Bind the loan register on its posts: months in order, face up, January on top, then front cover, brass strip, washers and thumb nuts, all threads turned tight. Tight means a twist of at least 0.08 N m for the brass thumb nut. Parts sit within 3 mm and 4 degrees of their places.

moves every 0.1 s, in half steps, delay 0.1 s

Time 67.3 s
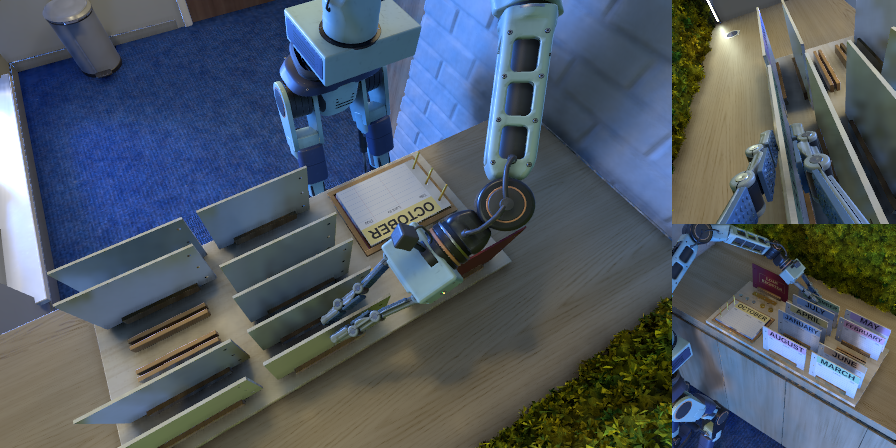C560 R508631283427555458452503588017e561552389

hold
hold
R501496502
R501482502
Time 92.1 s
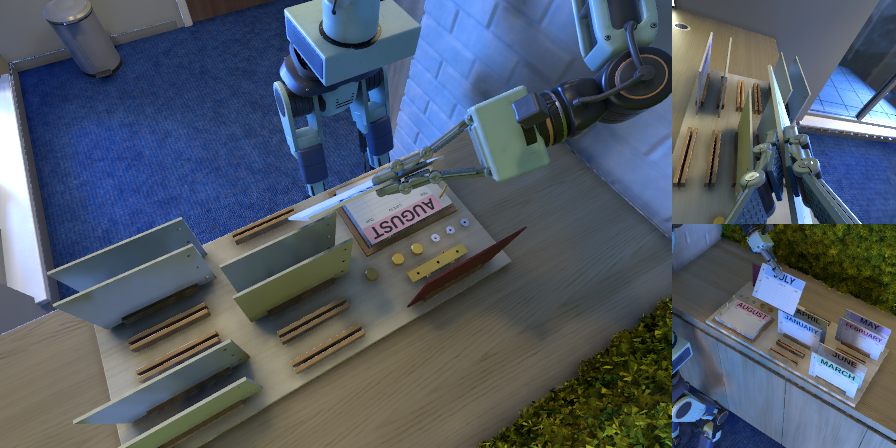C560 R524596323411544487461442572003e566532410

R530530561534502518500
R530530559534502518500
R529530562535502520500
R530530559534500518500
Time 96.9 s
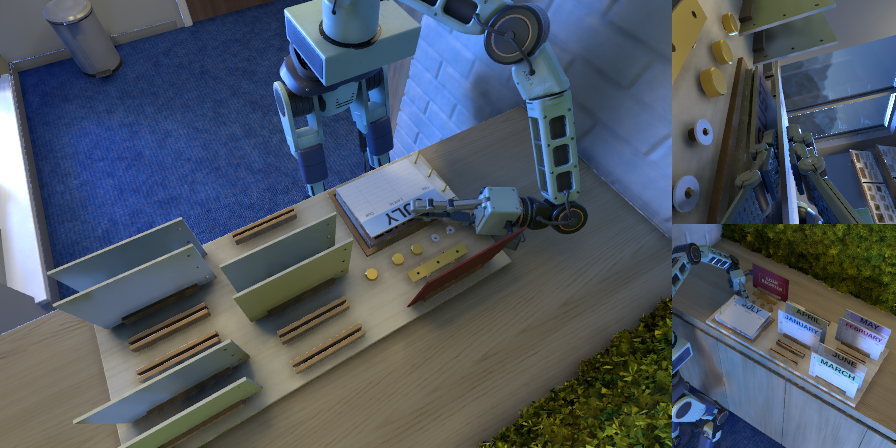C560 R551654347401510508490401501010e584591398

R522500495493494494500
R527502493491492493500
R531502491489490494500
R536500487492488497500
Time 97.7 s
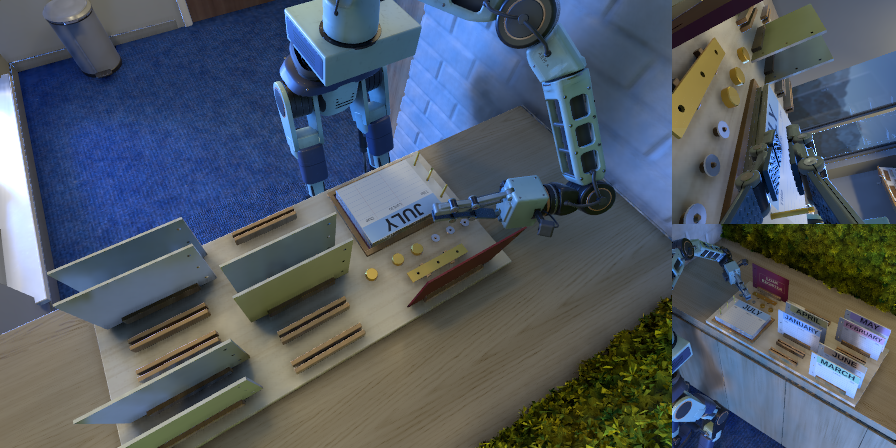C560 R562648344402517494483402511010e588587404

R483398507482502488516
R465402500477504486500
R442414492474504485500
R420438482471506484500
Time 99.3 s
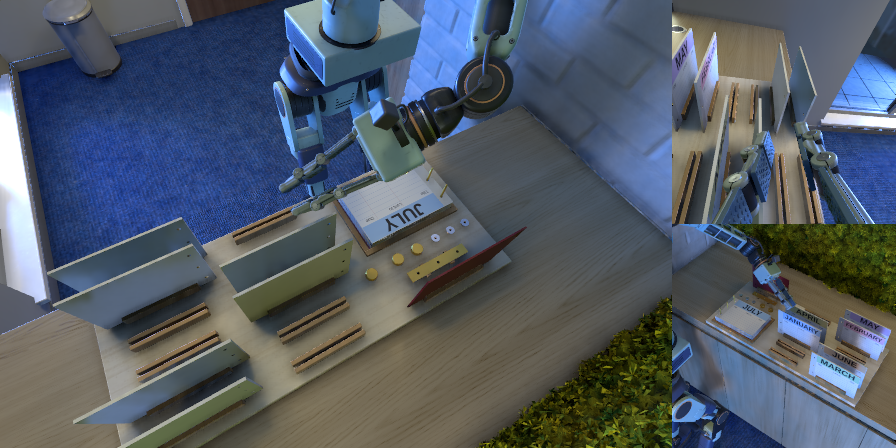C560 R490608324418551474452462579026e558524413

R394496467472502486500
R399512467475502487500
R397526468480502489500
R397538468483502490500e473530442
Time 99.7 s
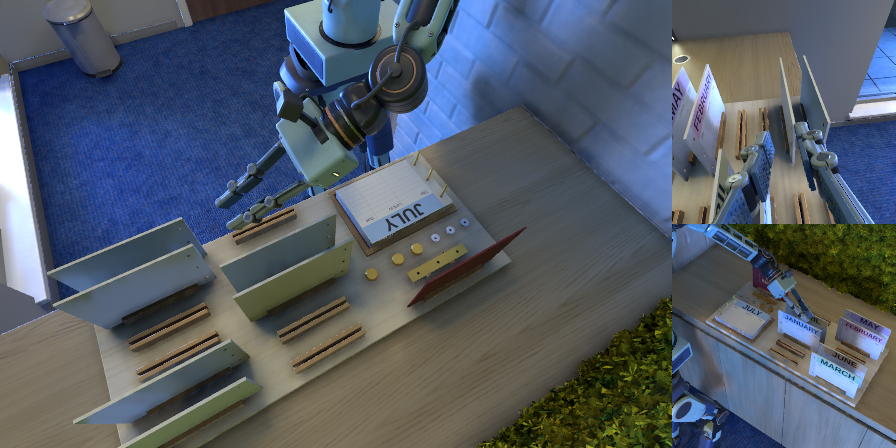C560 R470608318422554467451481585026e550522409

R404544469483502492500e476540439
R407546470486500493500
R414544472486500493500
R434532478489500496500
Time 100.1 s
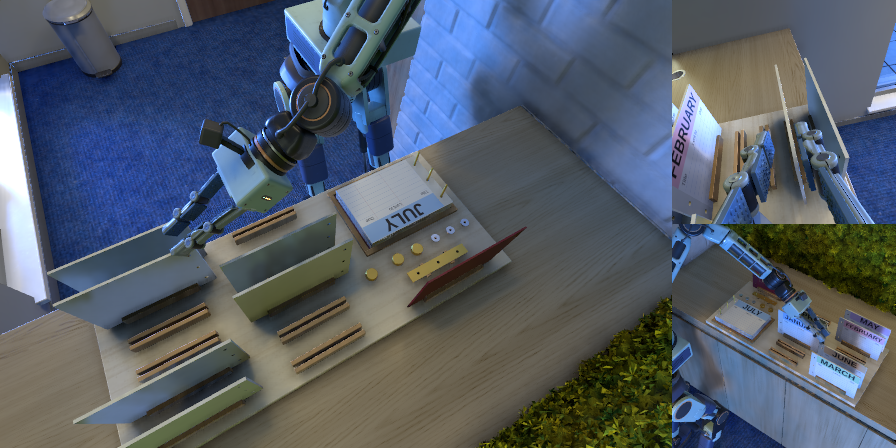C560 R446618310426555462452496588026e544530396

R460520487495498498500
R481510491497498499500
R489506496497500499500
hold
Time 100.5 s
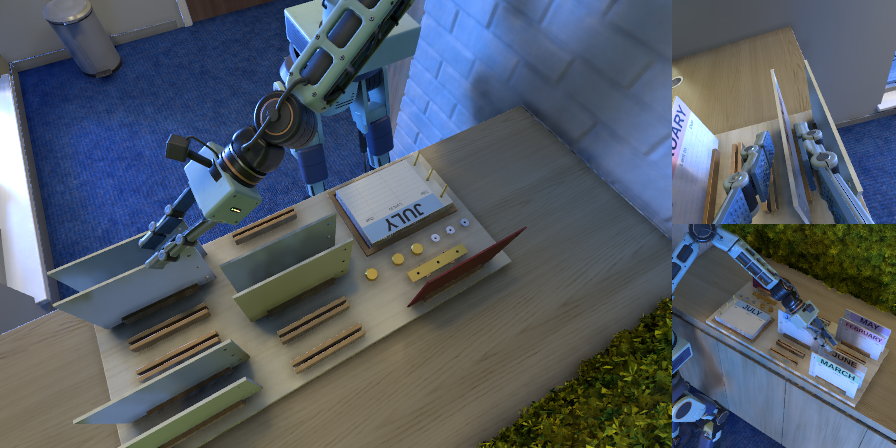C560 R438622308427555459452501588026e541537389

R497500499
hold
hold
R490506491
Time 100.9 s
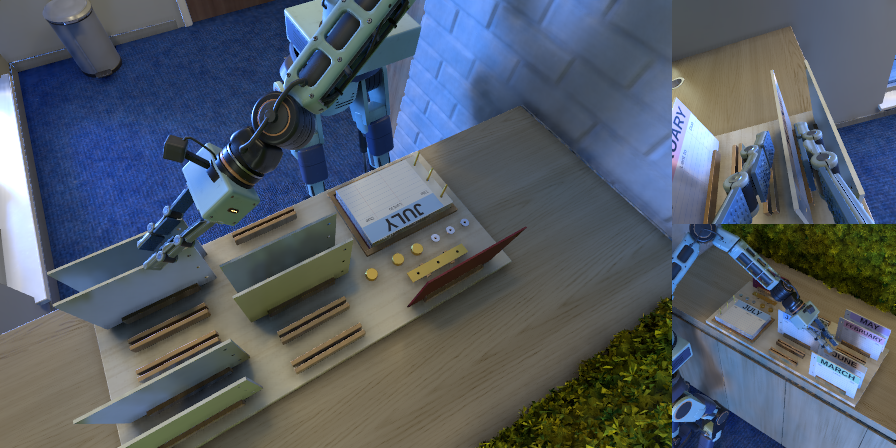C560 R437622308427555459452501588026e541537388

R476514484501500502500
R466528482
R468538481
R476536484
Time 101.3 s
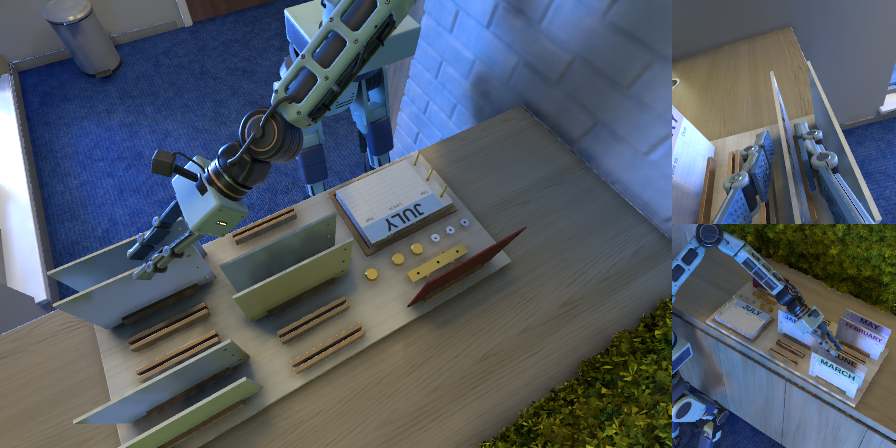C560 R432627305426554460452500588026e538541384

R483526490
R491514495
hold
hold
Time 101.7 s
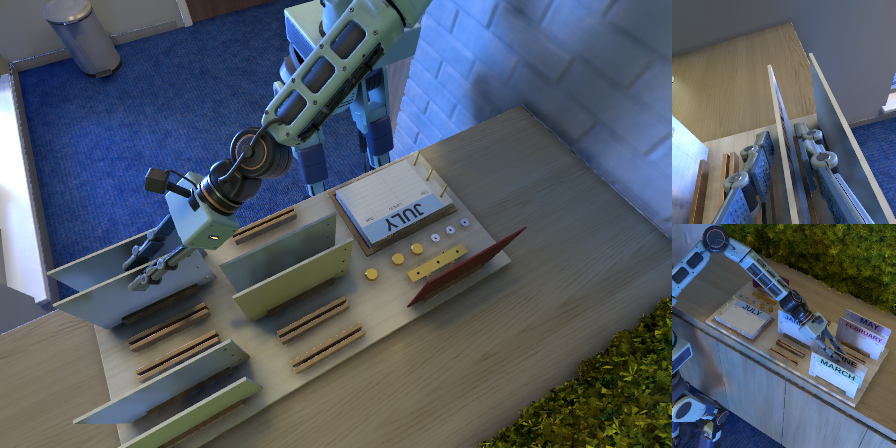C560 R429631302427554459452501588026e536548380

R501500502500500500474
hold
R500500500
hold
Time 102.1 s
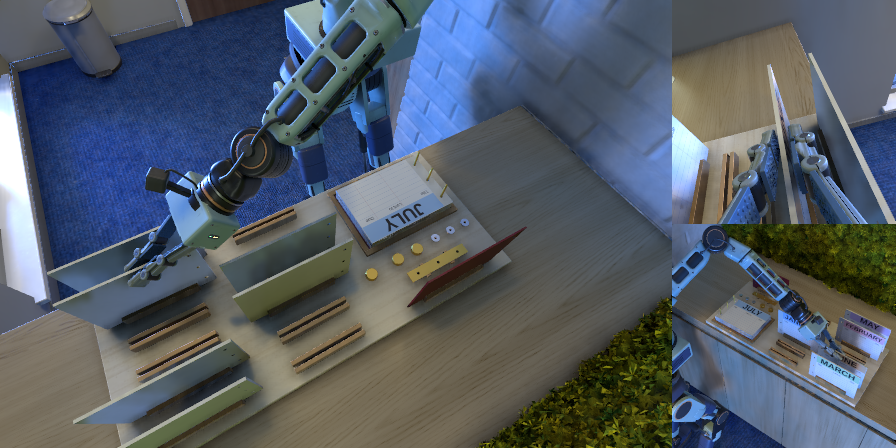C560 R429631302427554459452501588007e537548380

hold
hold
R500498500
R500482500
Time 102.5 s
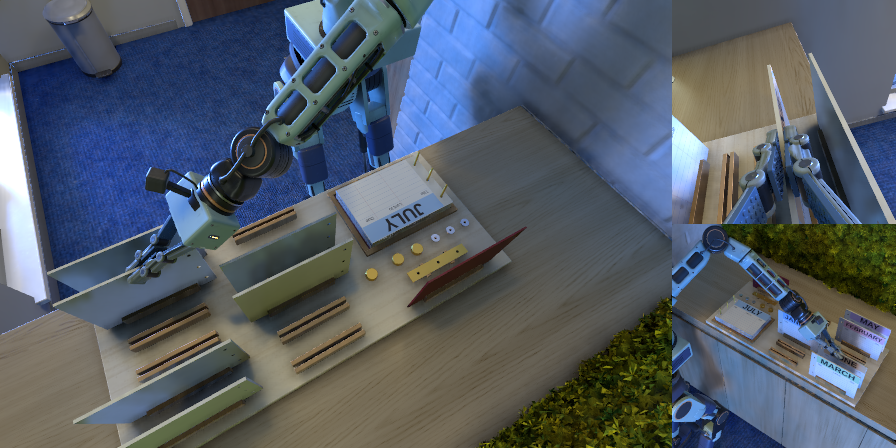C560 R429631302427554459452501588003e536548380

R500464500
R509448505
R520442511
R550444524
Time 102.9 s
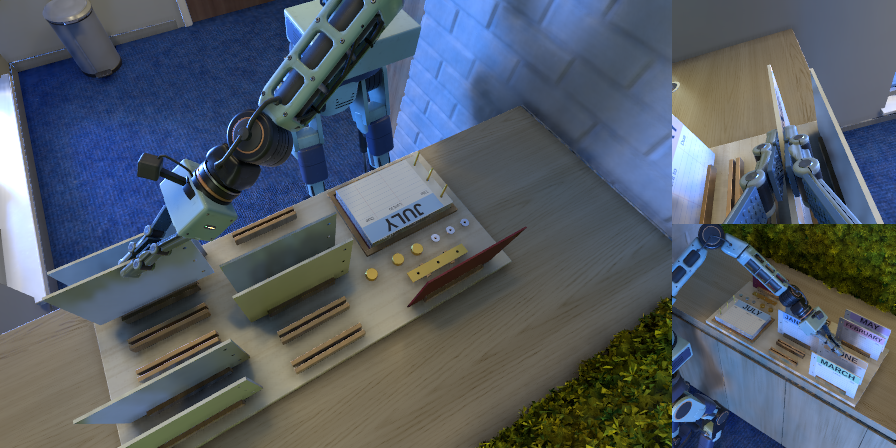C560 R429625303427554459452501588003e534541383

R574450540e548446560
R590452547501500502500e556446570
R590456548503500503500e547448574
R592462548509502505500e536452574
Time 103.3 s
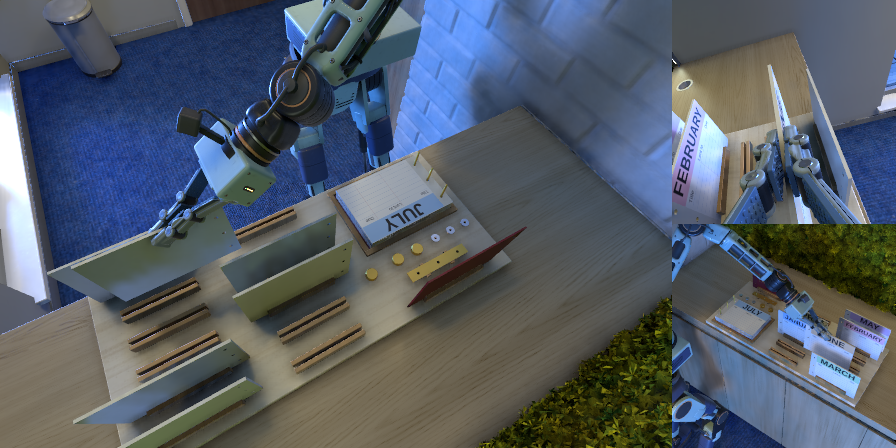C560 R446612312427554459451500587003e543529396

R594472547515502509500e527460567
R595484544523500512500
R592494541529500516500
R586502537532502519500
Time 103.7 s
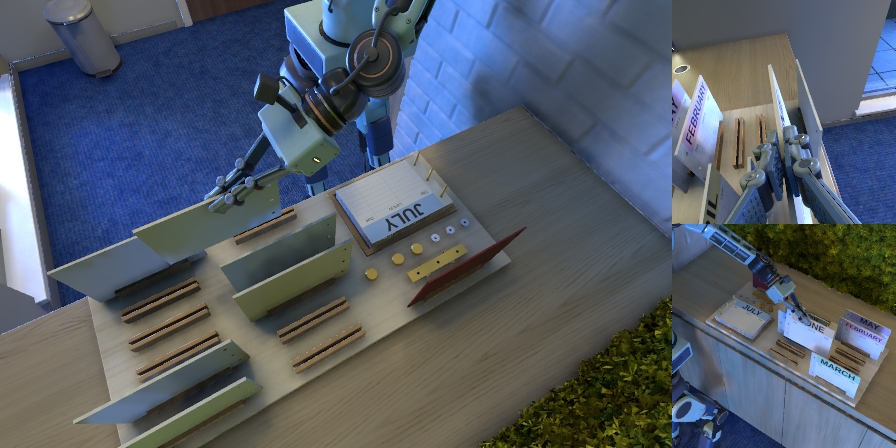C560 R464607321424554464451489587003e549520411

R585506535535502520500
R585506535536500519500
R585506535536500519500
R585506535534502518500
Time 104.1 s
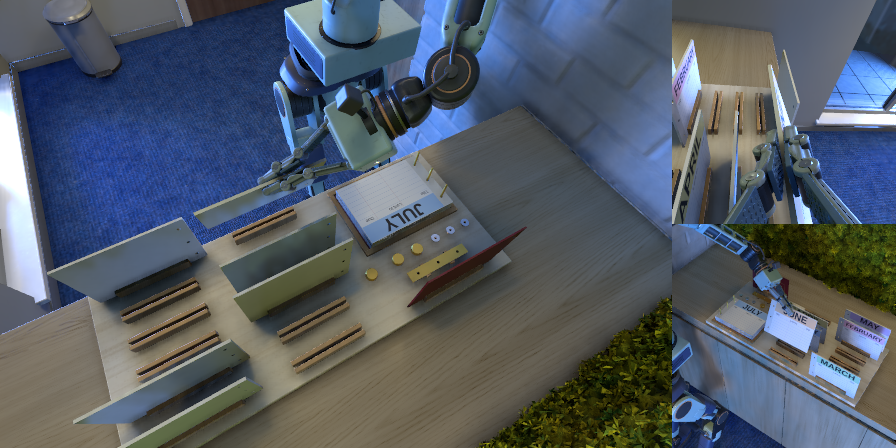C560 R485608331416549479456458579003e556521414

R583508536534502518500
R585508535535500520500
R582506534535500520500
R582506534534502518500
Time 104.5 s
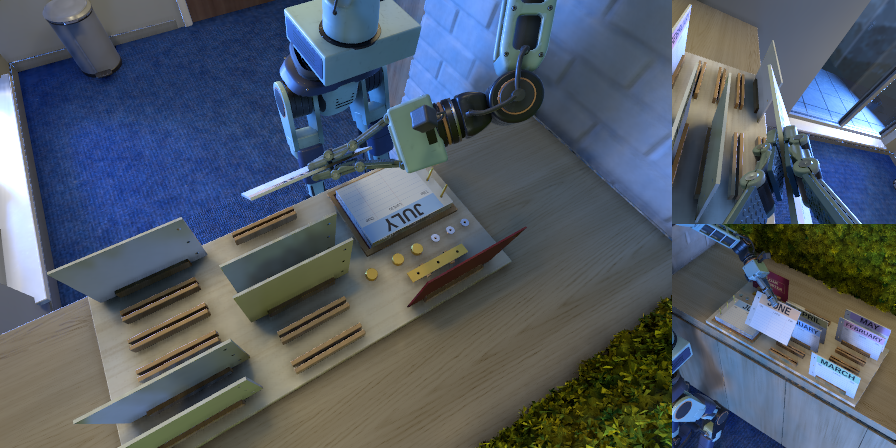C560 R503609339409540491464434565003e564527414

R582506534534502518500
R585506535535500520500
R585506535535500520500
R585510535535500520500
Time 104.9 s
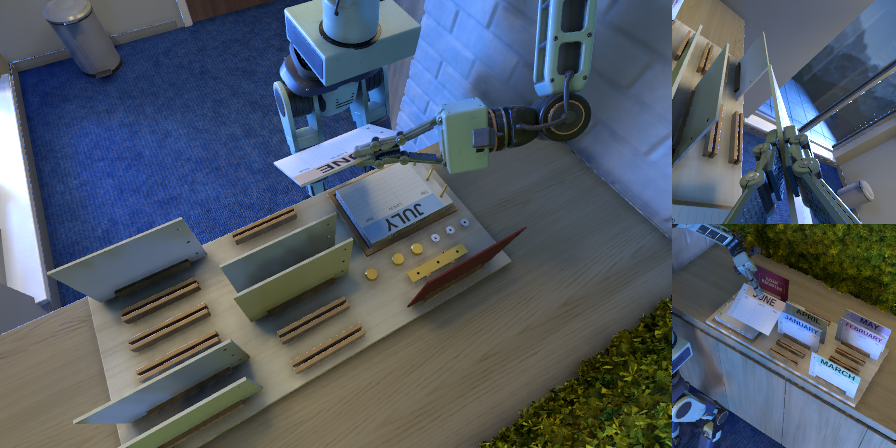C560 R519610346405530499473417549003e572535414

R581514531535500520500
R576534526534502518500
R572558521531502517500
R559582510527500517500
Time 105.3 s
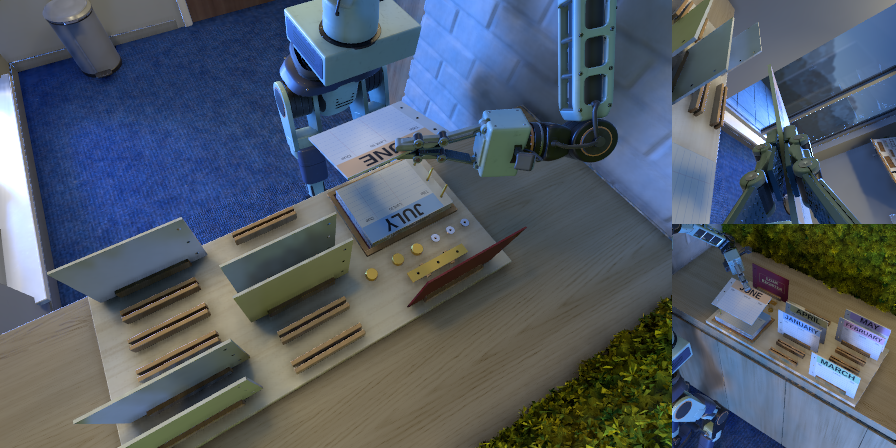C560 R539616353401515506487404523003e581547412

R546598502523500514500
R536602498520500511500
R531596496517500508500
R523574497511500506500
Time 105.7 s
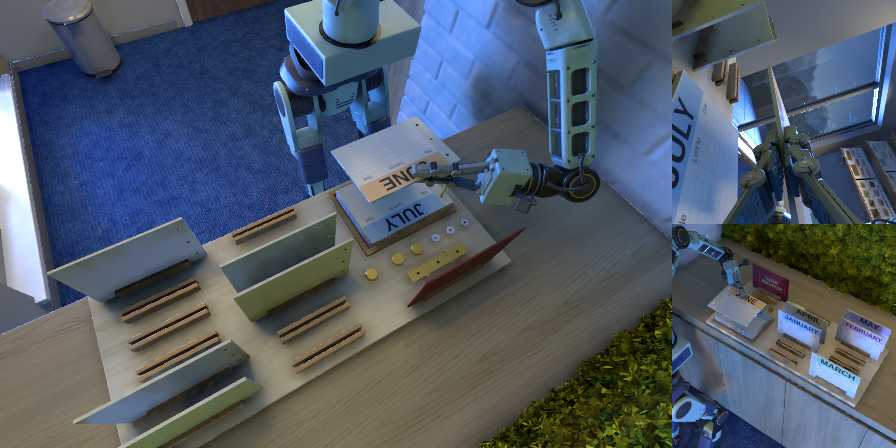C560 R548633354400504507496400508003e588571406

R512544497508498503500
R504524498
R502514499503500501500
R502508499
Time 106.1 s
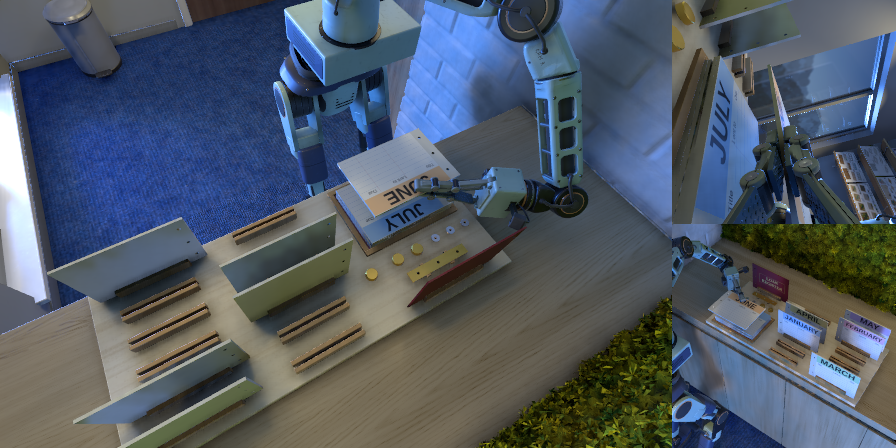C560 R552644354400501507499400502003e588585404

hold
hold
R499502487
R497506473
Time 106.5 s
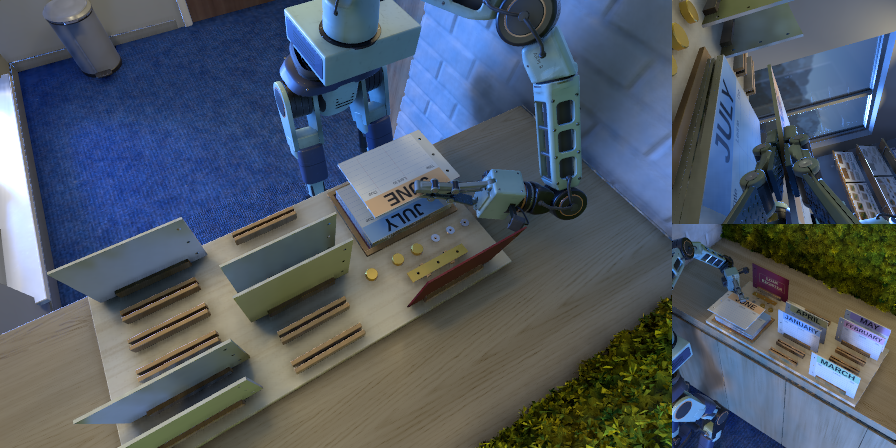C560 R552645353400500507500400501003e588586404

R496506469
R495506474
R497504484501500502500
R499504492
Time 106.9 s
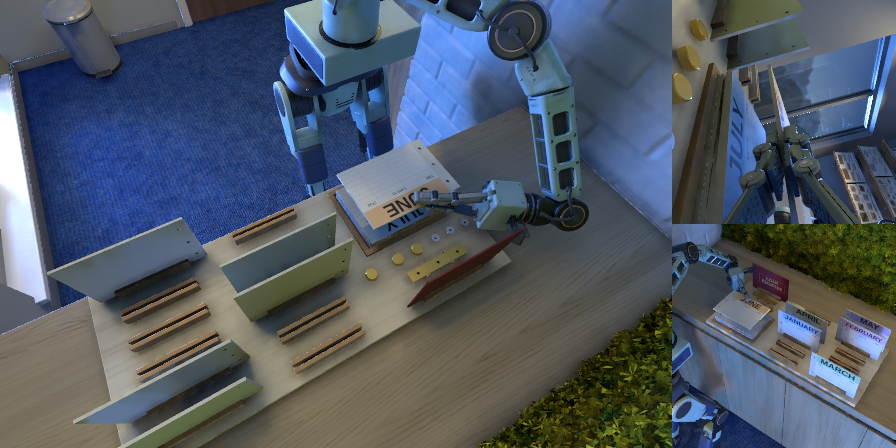C560 R551647348400500508500400501003e586591400

R501508497
R500510500
R500510500
R500508500
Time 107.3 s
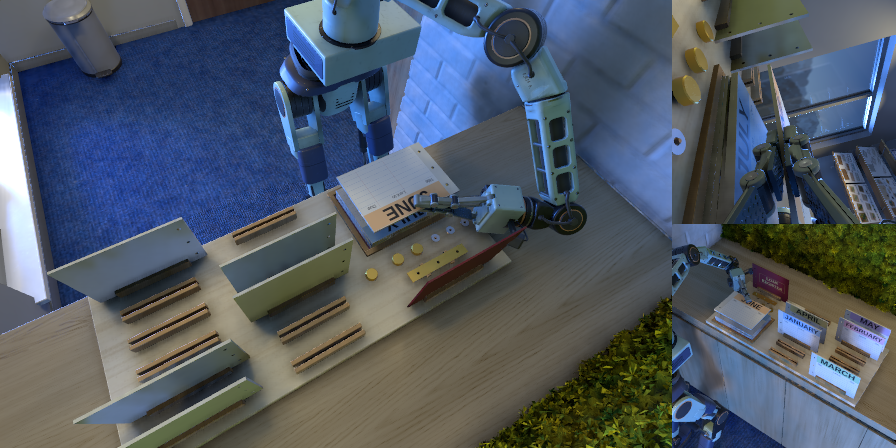C560 R551648347400500508500400501003e585594400

R500506500
hold
hold
R500500500
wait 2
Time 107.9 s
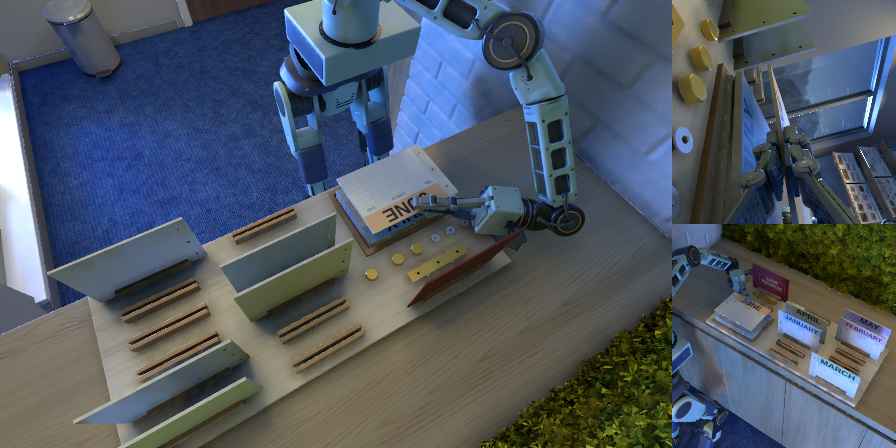C560 R551650347400500507500400501003e585595399

R500504500500500496500
R500510500501500491500
R500512500501500491500
R501512502499500492500
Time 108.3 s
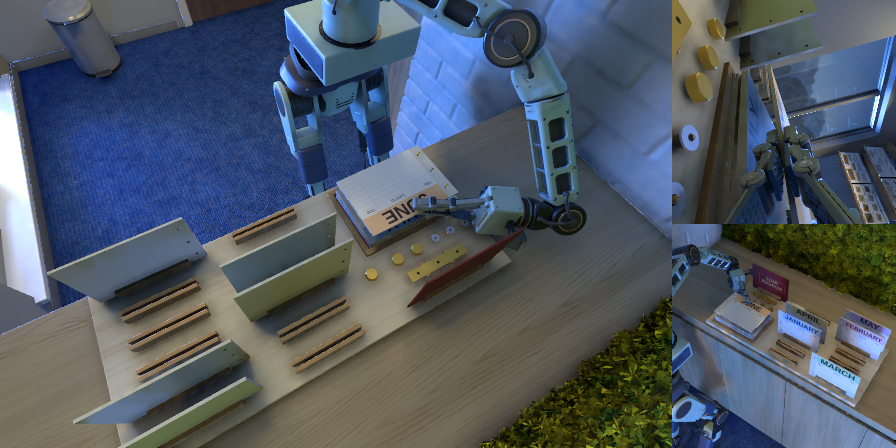C560 R551651347400504507496400501003e585594399

R500512500499500492500
R500510500499500492510
R500504500500500496504
R500498500
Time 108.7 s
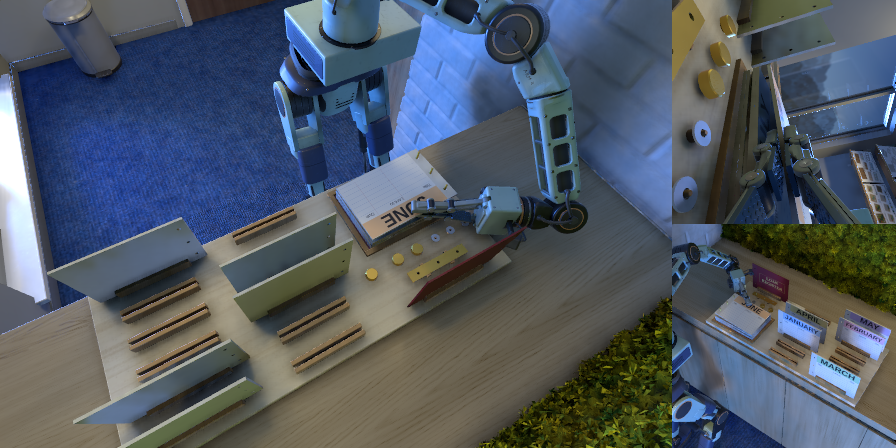C560 R551653347401510507490400502007e585591399

hold
R502502499500500500500
R512502497497496497500
R522502495493492494500
R528502494491490493500
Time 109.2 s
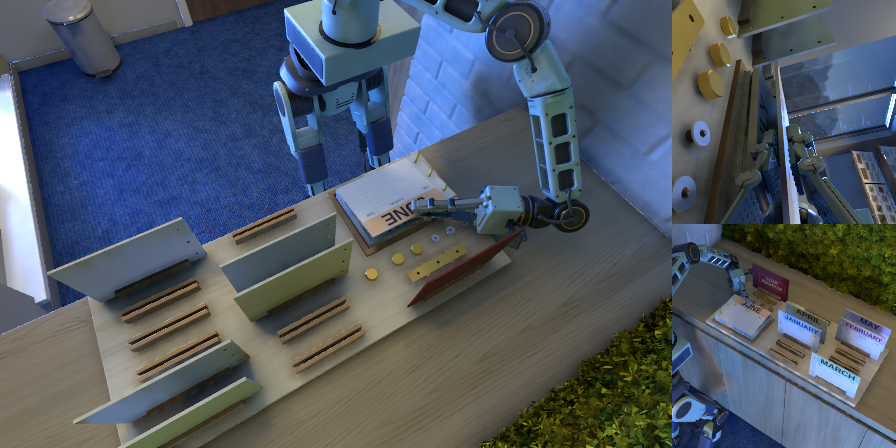C560 R552653346401511506489401503010e585590399

R531500491489490494500
R536498487491490495500
R538492486494488496500
R520466496489492494500
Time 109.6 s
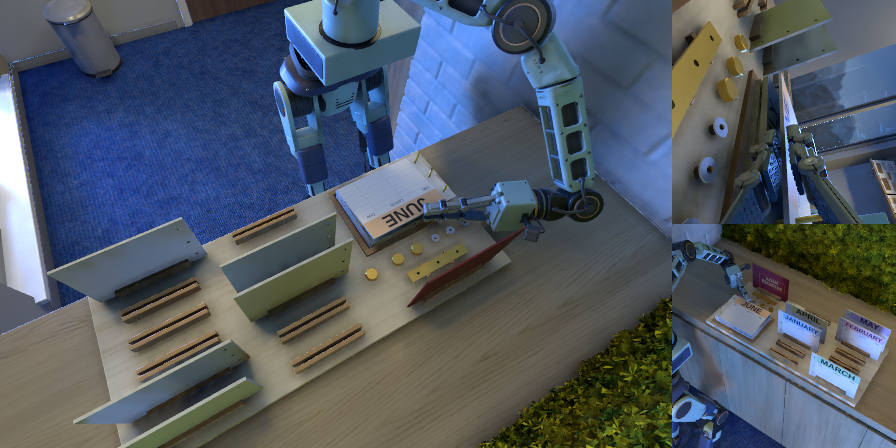C560 R559653345401515498484402508010e587589403

R500436504480498489500
R479418507474502485500e497382523
R468412501469504483516e484374524
R454422483468506481500
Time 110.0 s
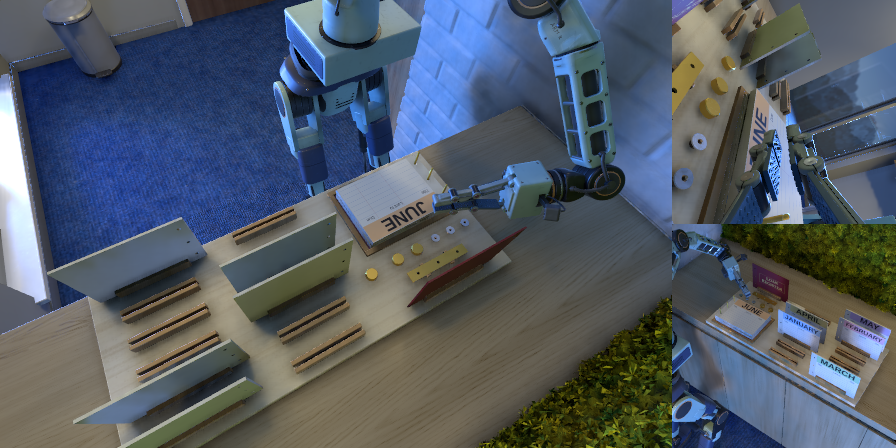C560 R560644344402521493478404518010e589572408

R440432462468506481500
R430452443471504482500
R427464431472504486500
R424468428472504486500
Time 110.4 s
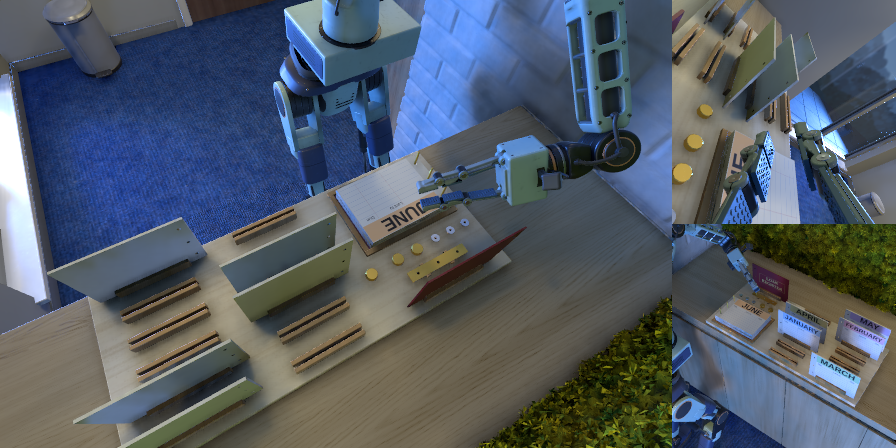C560 R549628339406533490466415541026e582553409

R424470428474504485500
R424468428474504485500
R426470429472502486500
R425468427472502486500
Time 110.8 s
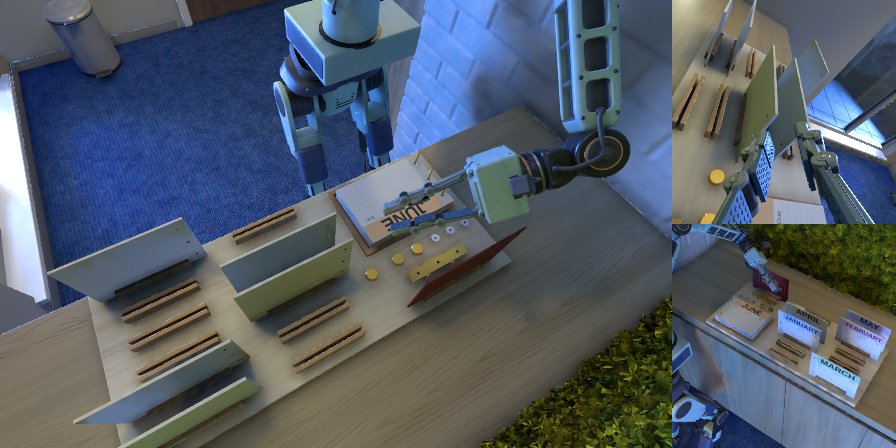C560 R531620321410542485458432560026e574546404

R424468428471502484500
R423468426471502484500
R424468428474502485500
R426470429474502485500
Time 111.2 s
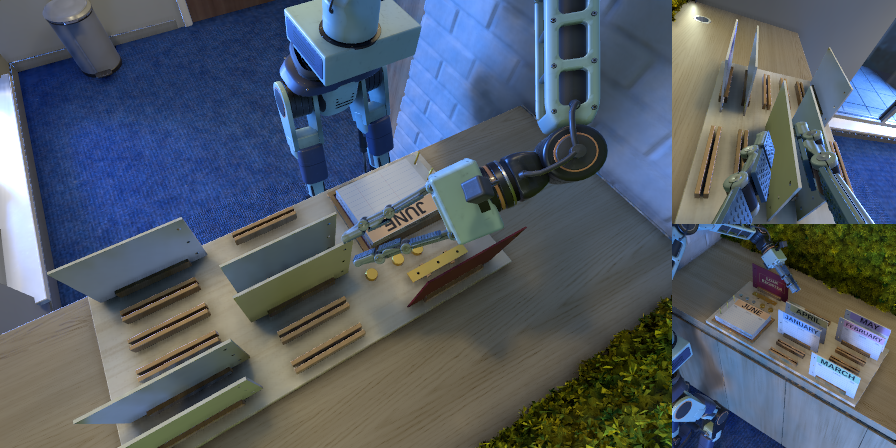C560 R516614307414547479454449572026e565542399

R423472426472502486500
R425482426472502486500
R422494425475502487500
R422512425477502488500
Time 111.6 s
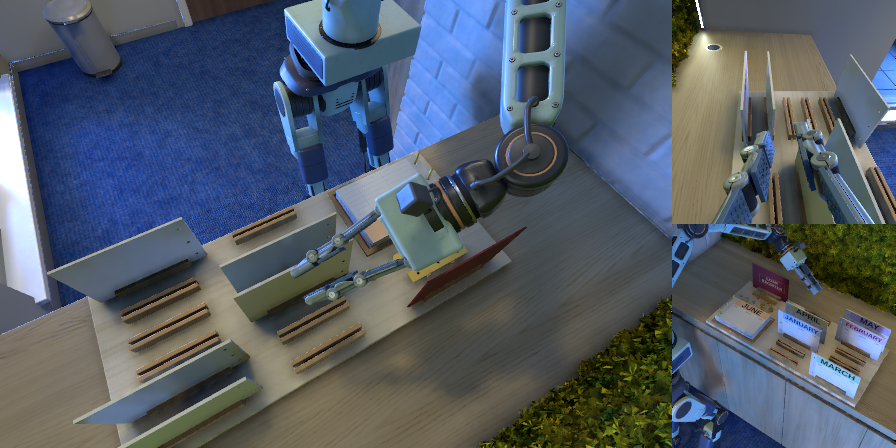C560 R497607289420552470451472583026e555541392

R425526426480500489500
R428538429483500492500
R429544430485500491500
R432546433486500493500
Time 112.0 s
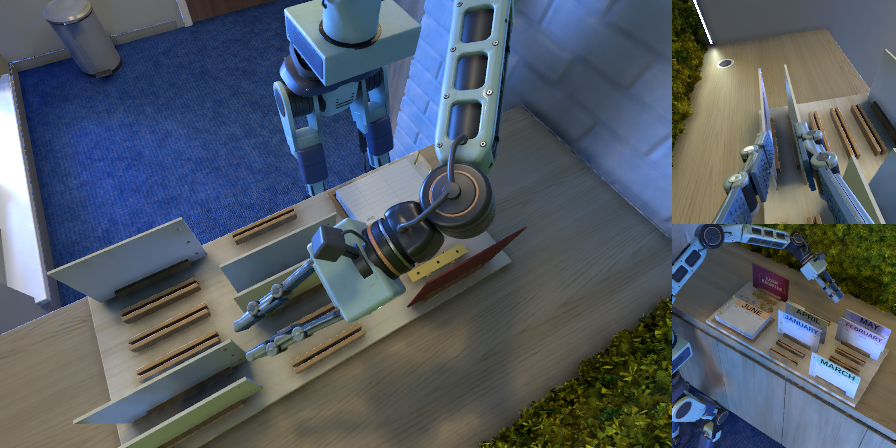C560 R480611273423554464452489587026e544550381

R436544438486500493500
R452536453489498494500
R470522471494498496500
R487512484
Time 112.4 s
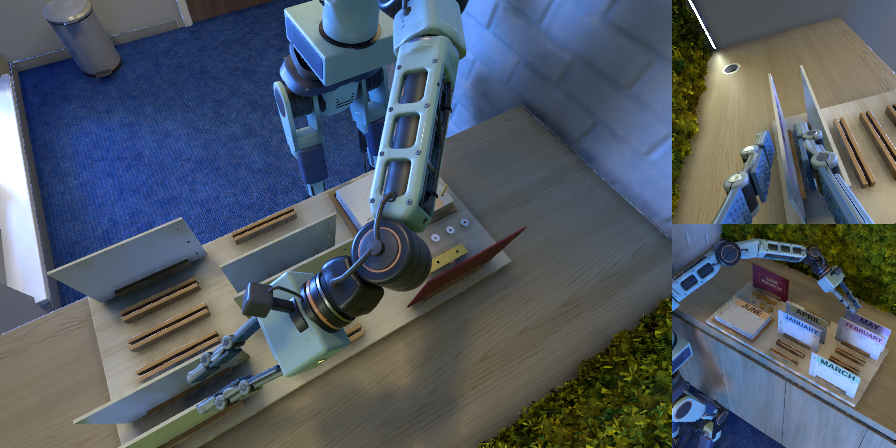C560 R467619260426554460452499588026e531562372

R494508492
R498504496
R501500497497500499500
hold
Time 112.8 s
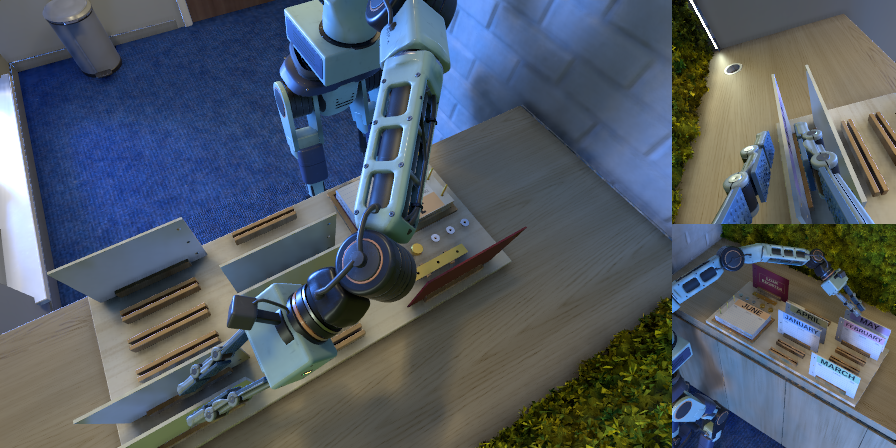C560 R465621257426554460452500588026e529565371

hold
R491510495
R480522489
R470536485
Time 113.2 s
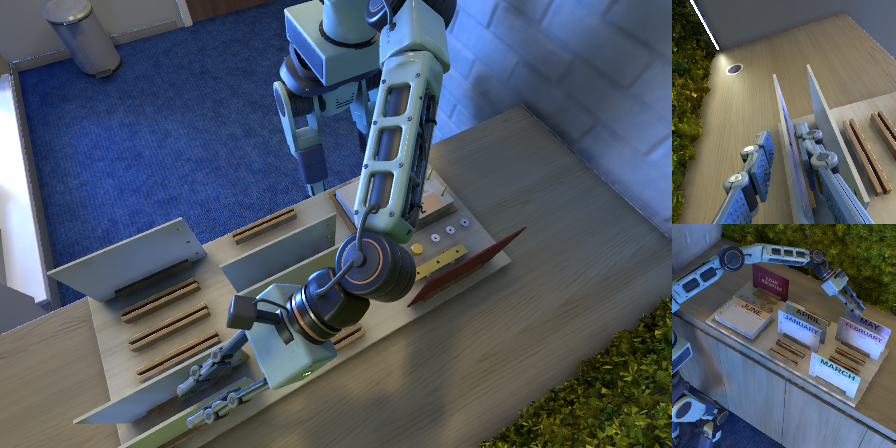C560 R465621257427554459452501588026e528566370

R470540485
R475536487500498500500
R483526490
R491512495
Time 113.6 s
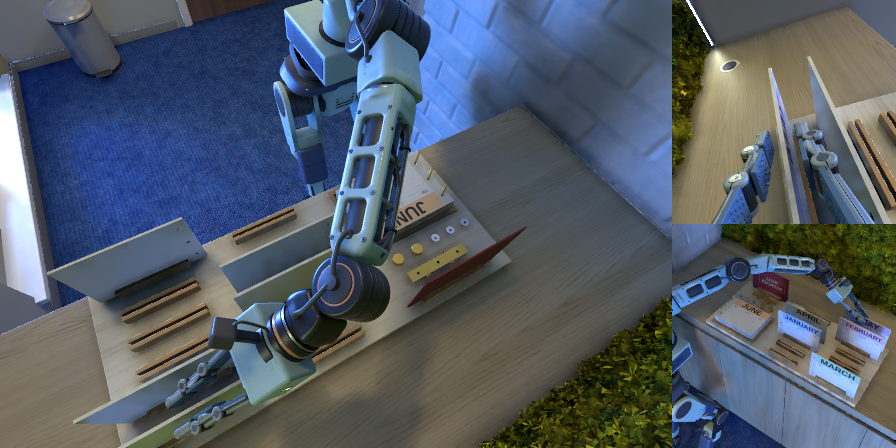C560 R459629254427555459452501588026e522576367

hold
hold
R500498500500500500474
hold
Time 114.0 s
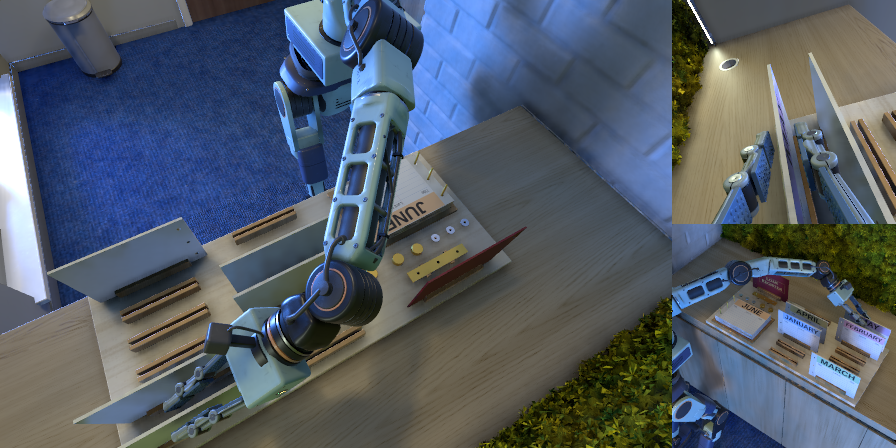C560 R457631253427554459451501587026e520577367

hold
hold
hold
hold
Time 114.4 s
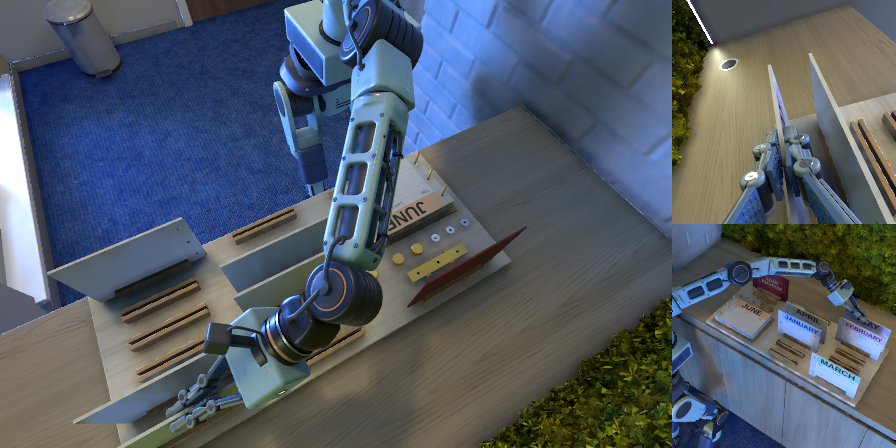C560 R457631253427555459452501587004e520577367

hold
hold
R500498500
R500484500
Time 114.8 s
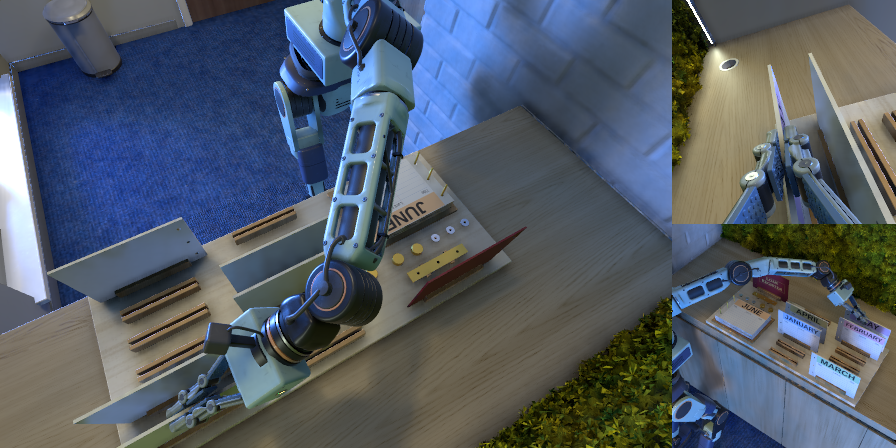C560 R457631253427555459452501587003e520577367

R502464499
R505446502
R509436505501500502500
R520420511506500504500
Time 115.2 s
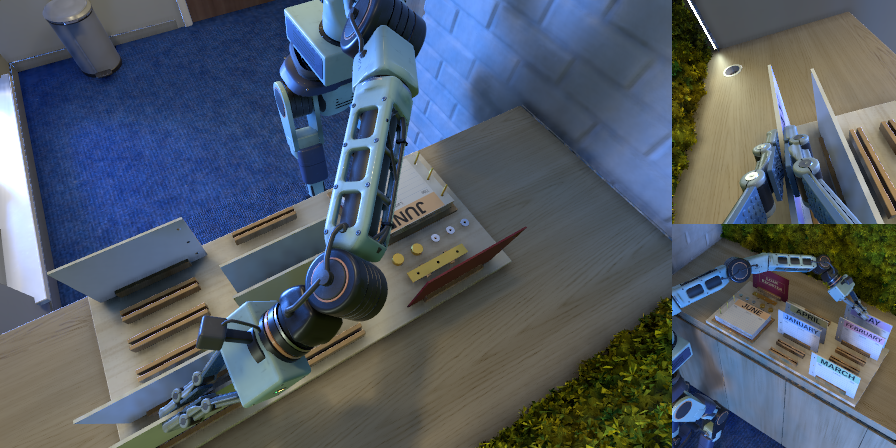C560 R458623253427555459451501587003e520574368

R531406517509500505500
R536398519511500506500
R536396524512500508500
R542408532515502509500
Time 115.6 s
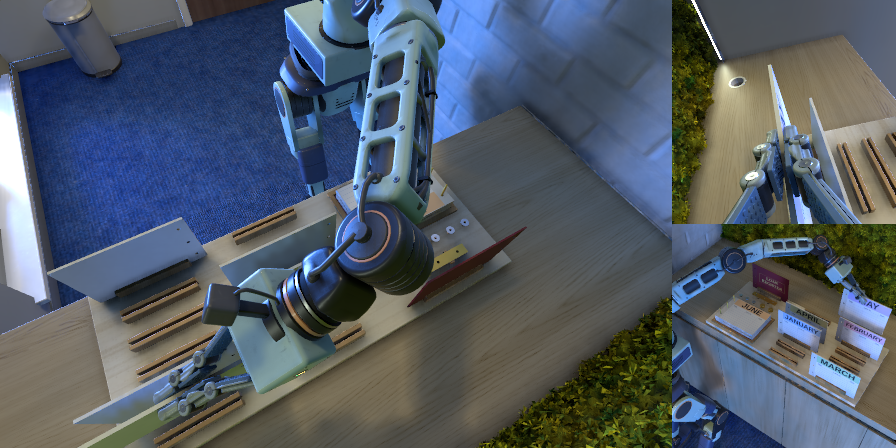C560 R464602257425554462451493587003e523564370

R552420545520502511500
R562452565523500514500
R567486580526500515500
R567508586529502516500e569452544
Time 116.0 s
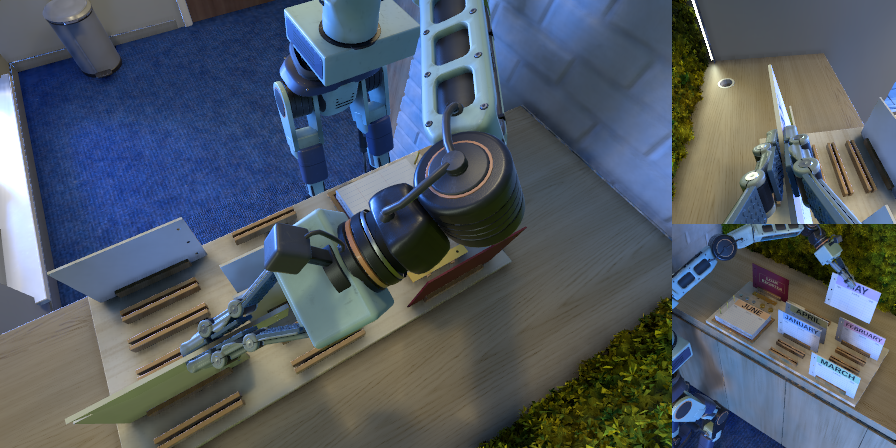C560 R474589266421553469452478585003e532553376

R566522589530502515500
R566528589530502515500
R566524589529502516500
R566526587529502516500
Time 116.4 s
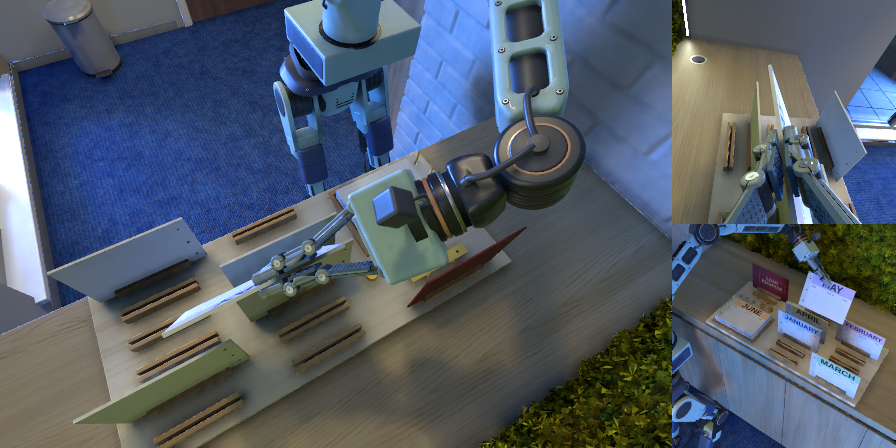C560 R490593288414548481457453577003e547543386

R564526588529502516500
R566526589529502516500
R566524587528504514500
R565526585528504514500
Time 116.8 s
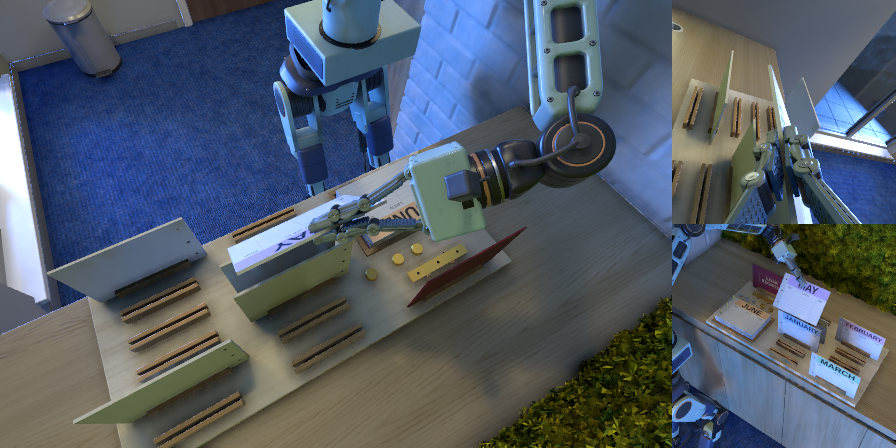C560 R503598305410541489462436567003e559541395

R566528589530502515500
R566526589529502516500
R566526589529502516500
R565524585529502516500
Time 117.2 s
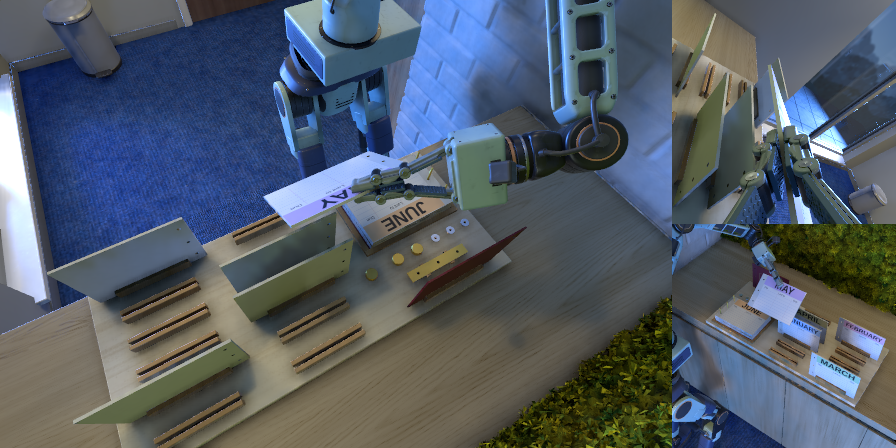C560 R519604326405531498472418550003e568541403

R565526585529502516500
R566528587529502516500
R567534585529502516500
R564550568529502516500
